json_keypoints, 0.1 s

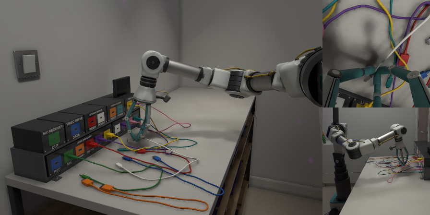R 639 -273 34, 19 12 -97, 2 99 12, 0, tips 0 -8 200, 5 4 200, -3 4 197. Base. Camera 199 549 393, 37 -89 -25, -93 -38 -1
{"arm": {"points": [616.2, -286.5, 151.5, 638.8, -282.6, 33.3, 639.2, -262.7, 35.7], "thumb": [0.0, -8.2, 200.2], "index": [4.6, 3.8, 200.3], "middle": [-2.8, 4.0, 197.4]}, "base": [0.0, 0.0, 0.000]}

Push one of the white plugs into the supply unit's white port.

{"arm": {"points": [618.9, -310.8, 131.9, 643.0, -302.0, 14.2, 643.5, -282.2, 17.5], "thumb": [0.0, 2.2, 196.8], "index": [-6.6, -3.6, 195.0], "middle": [0.8, -0.5, 196.2]}, "base": [0.0, 0.1, 0.000]}
